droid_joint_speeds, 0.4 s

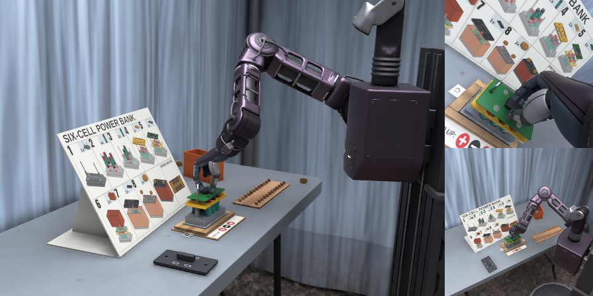R joints 118 8 -129 114 73 -71 132, 472 -7 95, -1 0 -100, 91 -41 -1, 11, tips 12 27 104, 20 50 105, 6 51 105, -9 36 47, -18 35 43. Torso joints 574. Base. Camera 386 1247 505, 4 -97 -23, -100 -5 3

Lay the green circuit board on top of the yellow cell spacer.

[0.00, 0.00, 0.00, 0.00, 0.00, 0.00, 0.00, 0.69, -0.004, -0.072, 0.021, 0.004, 0.050, 0.010, 0.002, 0.046, 0.012, 0.000, 0.000, 0.000, 0.000, 0.000, 0.000, 0.000, 0.000, 0.000, 0.000]
